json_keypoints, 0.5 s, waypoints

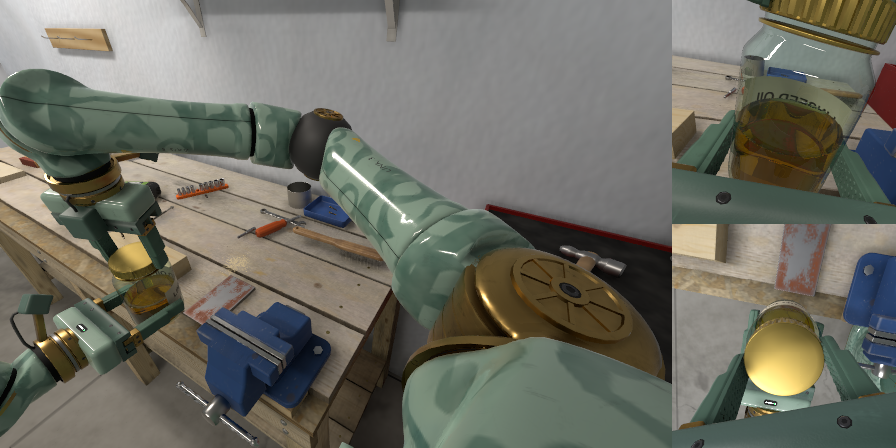R 549 -222 218, 11 -10 -99, -92 -39 -7, 67. L 557 -230 118, -2 -99 -10, -100 2 -7, 78. Camera 122 -77 503, 41 -72 -56, -87 -50 0
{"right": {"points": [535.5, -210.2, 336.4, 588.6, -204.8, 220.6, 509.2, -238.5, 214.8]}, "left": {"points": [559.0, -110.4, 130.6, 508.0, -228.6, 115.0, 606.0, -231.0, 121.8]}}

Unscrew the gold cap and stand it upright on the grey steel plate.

{"right": {"points": [531.0, -211.8, 337.2, 577.3, -196.9, 221.0, 519.0, -246.6, 216.7]}, "left": {"points": [558.4, -110.8, 130.7, 513.1, -229.3, 115.4, 600.9, -231.1, 121.5]}}
